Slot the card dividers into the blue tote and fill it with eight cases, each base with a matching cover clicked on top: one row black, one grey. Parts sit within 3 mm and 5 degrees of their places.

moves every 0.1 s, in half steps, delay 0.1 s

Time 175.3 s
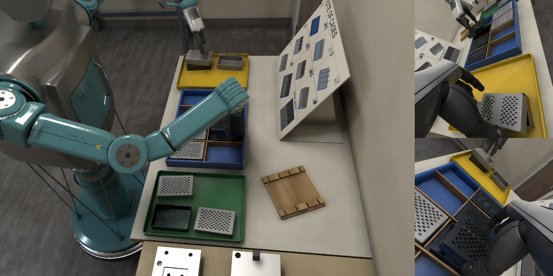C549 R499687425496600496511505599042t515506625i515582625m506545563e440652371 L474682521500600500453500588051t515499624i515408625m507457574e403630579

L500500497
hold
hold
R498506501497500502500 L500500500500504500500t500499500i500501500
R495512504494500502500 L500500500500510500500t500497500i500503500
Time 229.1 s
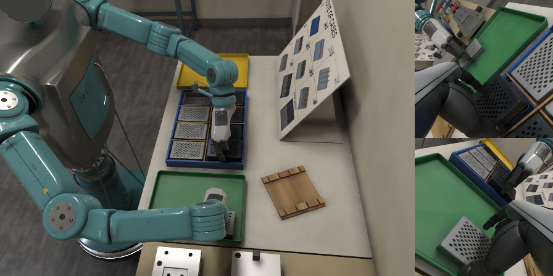C549 R487697351500600500519500598050t515503625i515591626m506544574e416651331 L495691404510599508511491599041t515491624i515414626m506455562e452646480

R501506504 L496502505e507498510
R501506504 Le507492513
L498502504493500497500
L496504505489500495500
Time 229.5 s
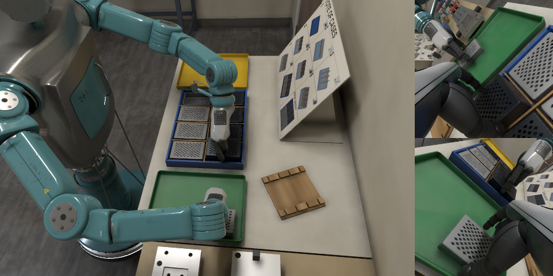C549 R487698351500600500519500598050t515503625i515591626m506544574e416652332 L494692405511599506511493599041t515491624i515414626m506455562e453646483

L497508507488500494500e506516540
L496508505488500494500e507510537
Le504506522
L500502500497502500500
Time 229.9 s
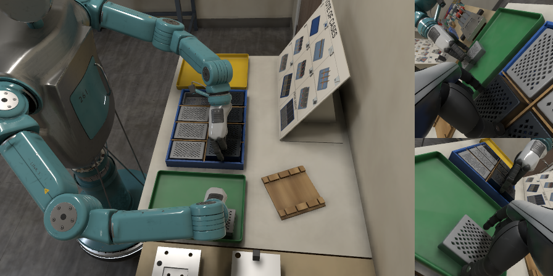C549 R487698352500600500519500598050t515503625i515591626m506544574e416652332 L494693406515599499511500599041t515491624i515414626m506455562e455649490

L500502497
L500502497
R500500500 L502500499
hold
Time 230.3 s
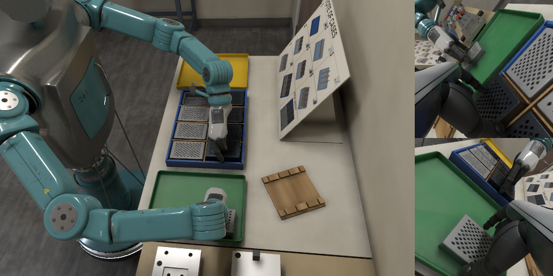C549 R487698351500600500519500598050t515503625i515591626m506544574e416652332 L494693405515599498512500599041t515491624i515414626m506455562e454649489

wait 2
Rt500504500i500496500 Lt501494500i500505500
Lt500501500i500501500
Li500499500
Rt500504500i500496500 Lt500502500i500499500
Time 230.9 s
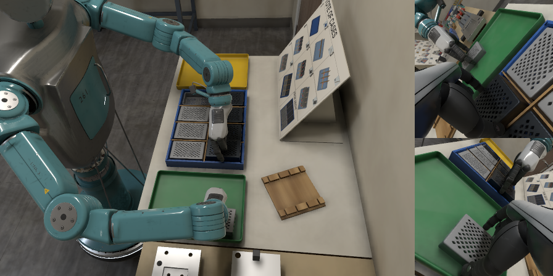C549 R487698351500600500519500598045t515506625i515588626m506544574e416652332 L494693405515599498512500599043t515493624i515414626m506455562e454649489

Rt500504500i500496500 Lt500502500i500498500
Rt500499500 Lt500503500i500497500
Rt500502500i500498500 Lt500505500i500495500m500501504
Rt500507500i500494500m500500497 Li500497500m500501506
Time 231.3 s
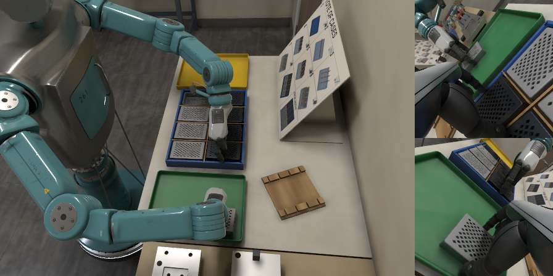C549 R487698351500600500519500598044t515506625i515586626m506544574e416652332 L494693405515599498512500599047t515495624i515411626m506455562e454649489

Rt500512500i500491500 Lm500499507
Rt500510500m500500497 Lm500500506
Rt501511500i501489500m500500497 Lm500500505
Rm500500497 Li500499500m500501504
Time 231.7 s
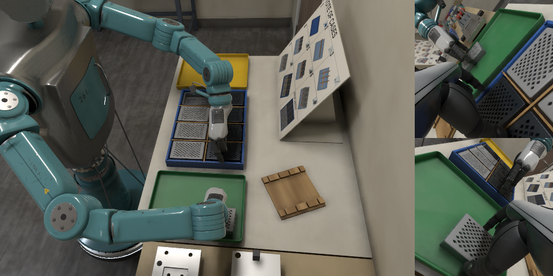C549 R487698351500600500519500598041t515508625i515585626m506544571e416652332 L494693405515599498512500599051t515498624i515408626m506456570e454649489

Rm500500497 L501492502m500501503
R500498500t500510499m500500497 L501482504501500502500
R500490500 L503478515509500506500
R500476500m500500497 L506484533519498513500
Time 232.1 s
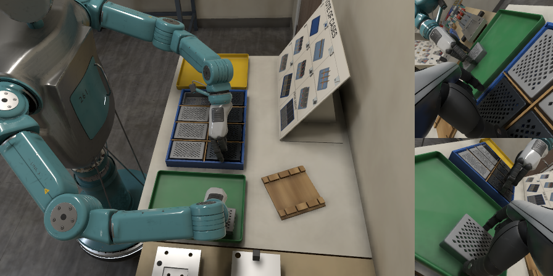C549 R487698352500600500519500598041t515509625i515585626m506544567e416652331 L494691406514599499512499599051t515498624i515408626m506457574e455647489

R500460500 L508492541524498517500e507458485
R500444500m500500497 L508500539523498515500e504458482
R500444500 L507510527517498510500e500474483
R500454500 L502520513e499492491
